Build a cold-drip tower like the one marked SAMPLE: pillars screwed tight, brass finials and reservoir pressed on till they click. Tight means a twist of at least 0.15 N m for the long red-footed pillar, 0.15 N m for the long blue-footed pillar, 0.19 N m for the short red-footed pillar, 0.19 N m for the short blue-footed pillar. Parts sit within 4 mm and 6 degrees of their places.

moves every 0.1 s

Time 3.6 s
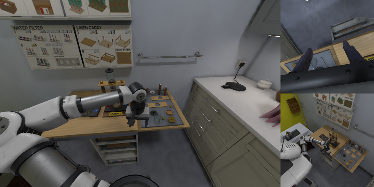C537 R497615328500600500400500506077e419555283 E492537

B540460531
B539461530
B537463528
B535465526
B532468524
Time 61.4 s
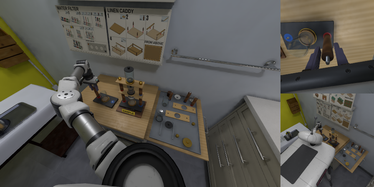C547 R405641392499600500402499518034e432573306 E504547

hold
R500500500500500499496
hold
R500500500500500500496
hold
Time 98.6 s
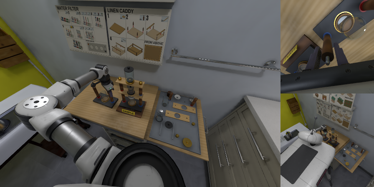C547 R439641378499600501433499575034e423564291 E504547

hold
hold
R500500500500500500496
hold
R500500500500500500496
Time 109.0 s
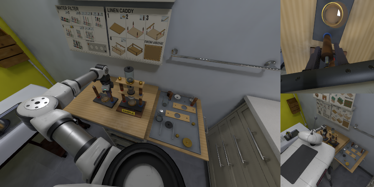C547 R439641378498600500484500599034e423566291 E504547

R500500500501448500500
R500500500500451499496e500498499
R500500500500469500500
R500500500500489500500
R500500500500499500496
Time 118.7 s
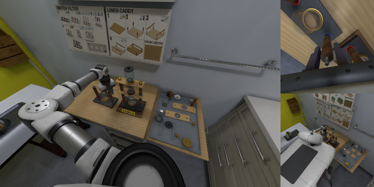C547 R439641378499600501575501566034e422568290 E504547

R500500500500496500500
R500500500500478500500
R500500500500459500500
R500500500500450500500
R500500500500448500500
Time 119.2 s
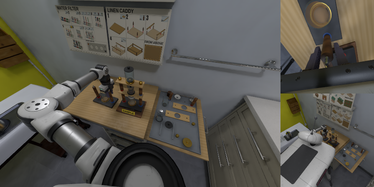C547 R440641378499600500533500595034e422567291 E504547

R500499500500447500500e500499499
R500499500501447500500
R500500500501448500500
R500500500500451500496
R500500500500469499500
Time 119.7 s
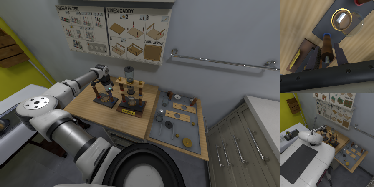C547 R439641378498600501448499585034e423565291 E504547

hold
R500500500500499500500
hold
R500500500500500500496
hold
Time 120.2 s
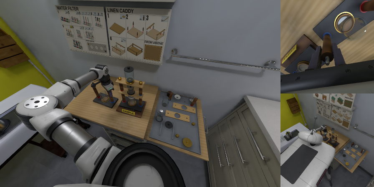C547 R440641378499600500433499574026e423565291 E504547

R500500500500500500496
hold
R500500500500500500496
hold
R500500500500500500496
R500501500500504500500
R500502500500522500500
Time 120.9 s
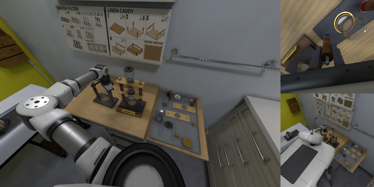C547 R439641378499600500435499576024e423565291 E504547

R500503500500542501500
R500503500500551501500
R500504500500552500500
R500504500500553500500
R500504500500553501500
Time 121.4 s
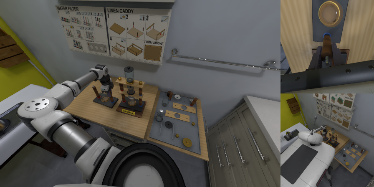C547 R439641378499600501517500599024e422567291 E504547

R500504500500553501500
R500504500500550500500
R500504500500531500500
R500503500500511500500
hold
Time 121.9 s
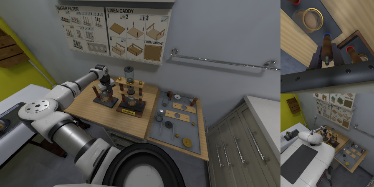C547 R439641378499600501575500567024e422568290 E504547

hold
R500502500
R500501500500500500515
R500501500500500500510
hold
R500500500
hold
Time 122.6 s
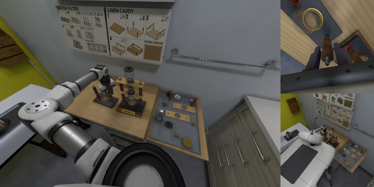C547 R439641378499600501575500567034e422568290 E504547

hold
R500500500500497500500
R500500500500479500500
R500500500500459500500
R500500500500449500500
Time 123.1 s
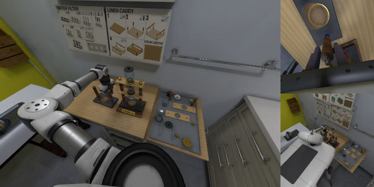C547 R439641378499600501550500586034e422567290 E504547

R500500500500448500500
R500500500500448500500
R500500500500448500500e500499499
R500500500501447500500
R500501500501451500496
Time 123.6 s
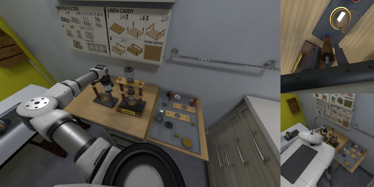C547 R439641378498600501448498585034e423566291 E504547

R500500500500470499500
R500500500500489499500
R500500500500498500500
R500500500500500501496
hold
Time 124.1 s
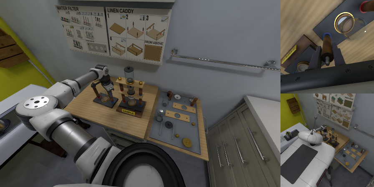C547 R439641378498600501433498574026e423565291 E504547

R500500500500501500496
hold
R500500500500500500496
hold
R500500500500503500496
R500502500500522500500
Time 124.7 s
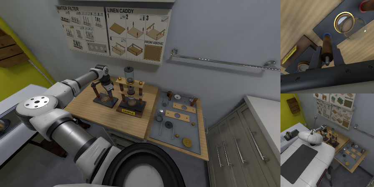C547 R439641378499600500435499576024e423565291 E504547

R500503500500542500500
R500503500500551500500
R500503500500552500500
R500503500500553500500
R500503500500553501500
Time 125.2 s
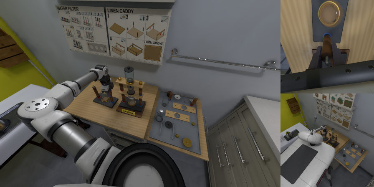C547 R439642378499600501518500598024e422567291 E504547

R500503500500553501500
R500503500500549500500
R500502500500531500500
R500500500500512500514
R500500500500502500510
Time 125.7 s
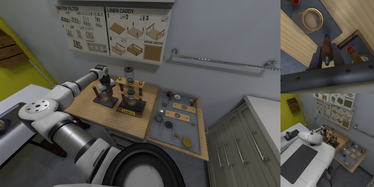C547 R439642378499600501575500566024e422569290 E504547

hold
hold
hold
hold
R500500500500497500500
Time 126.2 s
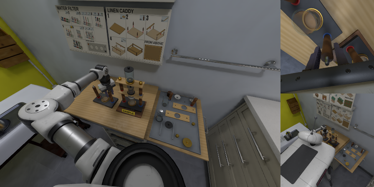C547 R439642378499600501575500567034e422569290 E504547

R500500500500478500500
R500500500500458500500
R500500500500450500500
R500500500500448500500
R500500500500448500500e500499499
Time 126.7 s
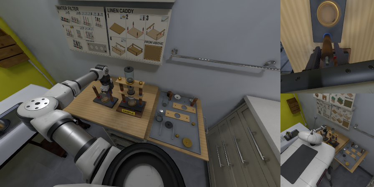C547 R439642378498600500504500600034e422566291 E504547

R500500500500448500500
R500500500500447500500
R500500500501451500496
R500500500501470500500
R500500500500489500500
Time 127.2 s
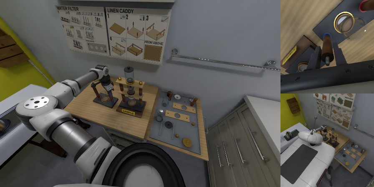C547 R439642378498600501434498575030e423565291 E504547

R500500500500498500496
hold
R500500500500501500496
hold
R500500500500500500496
hold
R500500500500500500496
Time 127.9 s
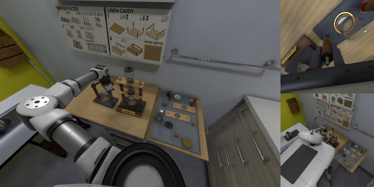C547 R439642378499600501433499574024e423565291 E504547

R500500500500504500500
R500501500500522500500
R500502500500541500500
R500503500500550500500
R500503500500552500500
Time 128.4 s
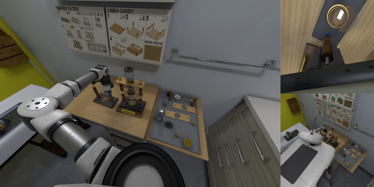C547 R439642378499600501479499598024e422566291 E504547

R500503500500553500500
R500503500500553501500
R500503500500552501500
R500503500500549500500
R500501500500531500500
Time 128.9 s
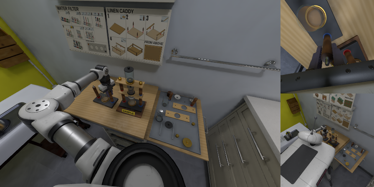C547 R439642378499600501568500573024e422569291 E504547

R500500500500511500514
R500500500500502500510
hold
hold
hold
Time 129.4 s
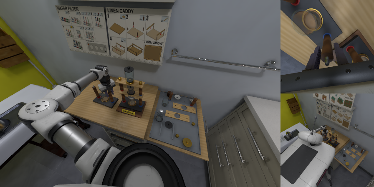C547 R439642378499600501575500566034e422569290 E504547

hold
R500500500500496500500
R500500500500478500500
R500500500500458500500
R500500500500449500500
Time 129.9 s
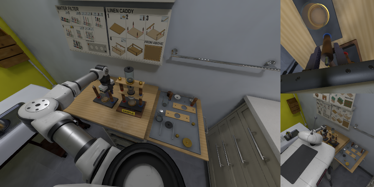C547 R439642378499600501542500591034e422568290 E504547

R500500499500448500500
R500499500500448500500e500499499
R500499500500448500500
R500500500500448500500
R500500500501451500496
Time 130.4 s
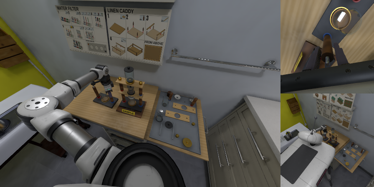C547 R439642378498600500448499585034e423566291 E504547

R500501500501469500500
R500500500500489500500
R500500500500499500496
hold
R500500500500500500496
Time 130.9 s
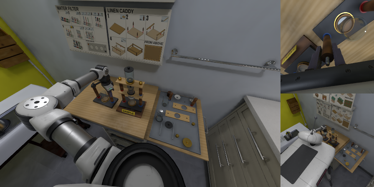C547 R439642378498600501433498575025e423565291 E504547

hold
R501500500500500500496
hold
R500500500500500500496
R500500500500504500500
R500501500500522500500
R500503500500542500500
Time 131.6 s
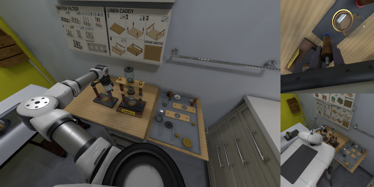C547 R439642378499600500452499588024e423565291 E504547

R500503500500551500500
R500503500500552500500
R501503500500552500500
R500503500500552500500
R500503500500553501500
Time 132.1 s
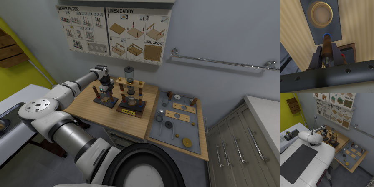C547 R439642378499600501546500589024e422568291 E504547

R500503500500549501500
R500503500500531500500
hold
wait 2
R501501499
R501500499500500500515
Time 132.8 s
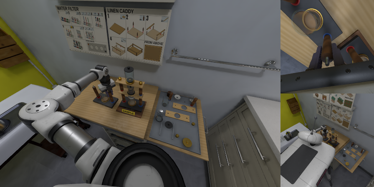C547 R439642378499600501575500566024e422569290 E504547

R500500499500500500510
hold
hold
R500500500
hold
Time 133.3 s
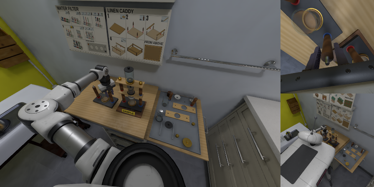C547 R439642378499600501575500566034e422569290 E504547

R500500501500496500500
R500500500500478500500
R500500500500458500500
R500500500500449500500
R500500500500448500500
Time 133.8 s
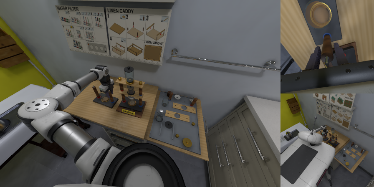C547 R439642378499600501532500595034e422567291 E504547

R500500500500448500500
R500500500501448500500e500499500
R500500500501447499500
R500500500500451499496
R499500500500470500500
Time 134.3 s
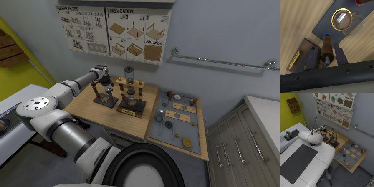C547 R439642378499600501440499580034e423565291 E504547

R500500500500489500500
hold
R500500500500500500496
hold
R500500500500500500496
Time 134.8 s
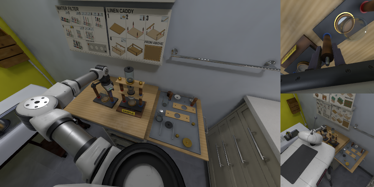C547 R439642378499600501433499574026e423565291 E504547

hold
R500500500500500500496
hold
R500500500500504500496
R500501500500522500500
R500503500500542500500
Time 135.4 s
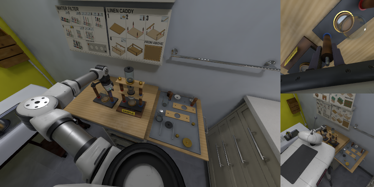C547 R439642378499600501444499583024e423565291 E504547

R500503500500551500500
R500503500500552501500
R500503500500552501500
R500503500500553501500
R500503500500553500500
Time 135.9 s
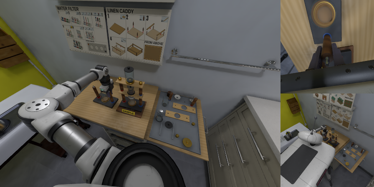C547 R439642378499600501537500593024e422568291 E504547

R500503500500549500500
R500501500500530500500
R500500500500511500514
R500500500500502500510
hold
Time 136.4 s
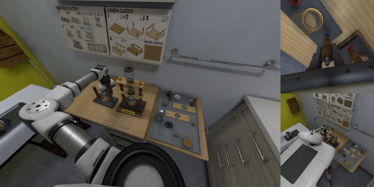C547 R439642378499600501575500566024e422569290 E504547

hold
hold
hold
R500500500500496500500
R500500500500478500500
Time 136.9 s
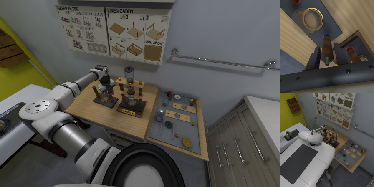C547 R439642378499600501570500571034e422569290 E504547

R500500500500459500500
R500500500500450500500
R500500500500448500500
R500499500500447500500e501497501
R500500500500447500500
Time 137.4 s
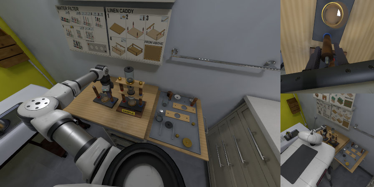C547 R439642378499600500483500599034e422566291 E504547

R500500500500448500500
R500500500501452500496
R500500500501470500500
R500500500500489500500
R500500500500498500496
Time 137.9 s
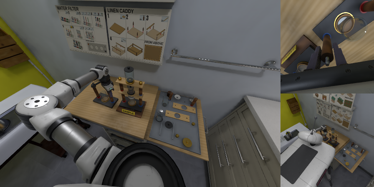C547 R439642378498600501433498574030e423564291 E504547

hold
R500500500500501500496
hold
R500500500500500500496
hold
R500500500500500500496
R500500500500504500500
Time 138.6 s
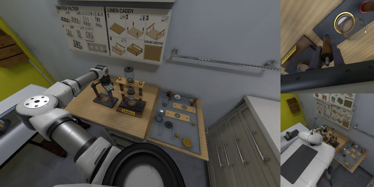C547 R439642378499600500433499574024e423564291 E504547

R500501500500522500500
R500503500500541500500
R500503500500550500500
R500503500500553500500
R500503500500553500500
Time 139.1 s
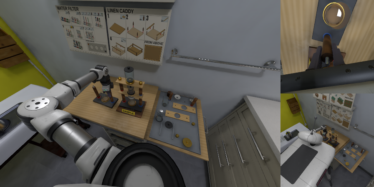C547 R439642378499600501498499600024e422566291 E504547

R500503500500552501500
R500503500500553501500
R500503500500549500500
R500501500500531500500
R500500500500511500514
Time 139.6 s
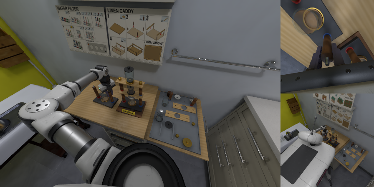C547 R439642378499600501572500570024e422568291 E504547

R500500500500502500510
hold
hold
R500500500500496500500
R500500500500478500500
